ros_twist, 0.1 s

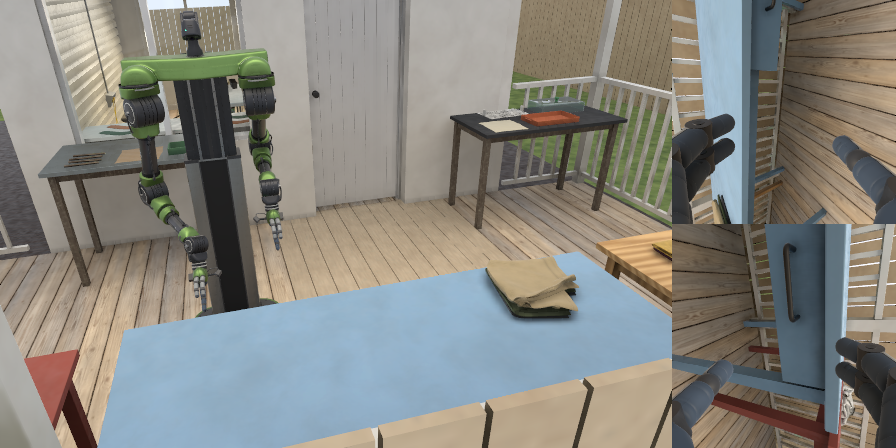R 449 -106 762, 92 0 -40, 40 0 92, 89, tips 0 -54 146, 12 52 147, -12 53 147. L 283 220 883, 81 0 -59, -59 0 -81, 85, tips 0 52 145, 12 -50 146, -12 -50 147. Base. Camera 2070 77 1857, -87 19 -45, 23 97 -4

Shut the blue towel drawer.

right_twist: {linear: {x: -0.071, y: -0.078, z: 0.042}, angular: {x: 0.00, y: 0.17, z: 0.01}}
right_gripper: {position: 0.098}
right_thumb: {thumb_x: 0.000, thumb_y: -0.015, thumb_z: 0.000}
right_index: {index_x: 0.000, index_y: 0.017, index_z: 0.000}
right_middle: {middle_x: 0.000, middle_y: 0.014, middle_z: 0.000}
left_twist: {linear: {x: 0.000, y: 0.000, z: 0.000}, angular: {x: 0.00, y: 0.00, z: 0.00}}
left_gripper: {position: 0.085}
left_thumb: {thumb_x: 0.000, thumb_y: 0.000, thumb_z: 0.000}
left_index: {index_x: 0.000, index_y: 0.000, index_z: 0.000}
left_middle: {middle_x: 0.000, middle_y: 0.000, middle_z: 0.000}
cmd_vel: {linear: {x: 0.000, y: 0.000}, angular: {z: 0.00}}
